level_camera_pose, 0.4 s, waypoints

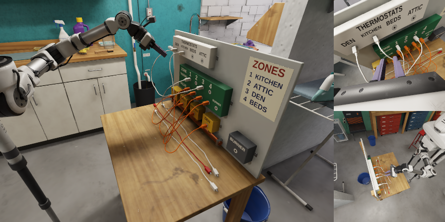R -16 210 876, 75 65 10, 13 0 -99, 22. Base. Camera 585, 0 52 85, 100 0 0
R496553469575565510513500401022 B500500500

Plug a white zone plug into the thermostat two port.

R509572438574565484478500402022
